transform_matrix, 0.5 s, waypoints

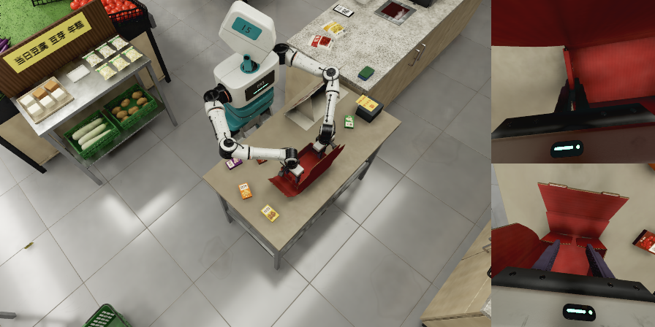R 545 -133 85, 1 10 -99, -100 -2 -1, 66. L 538 104 27, 0 1 -100, 2 -100 -1, 9. Base. Camera 1043 -735 1664, -41 26 -88, 64 76 -8
right matrix: 0.017 -1.000 0.010 0.545 -0.995 -0.016 0.100 -0.133 -0.100 -0.012 -0.995 0.085; gripper: 0.066
left matrix: 1.000 0.022 0.001 0.538 0.022 -1.000 0.005 0.104 0.001 -0.005 -1.000 0.027; gripper: 0.009
base: 0.000 0.000 0.000

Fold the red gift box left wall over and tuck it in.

right matrix: 0.020 -1.000 0.004 0.544 -0.995 -0.020 0.097 -0.134 -0.097 -0.006 -0.995 0.080
left matrix: 1.000 0.021 -0.003 0.538 0.021 -1.000 0.008 0.104 -0.003 -0.008 -1.000 0.007; gripper: 0.007
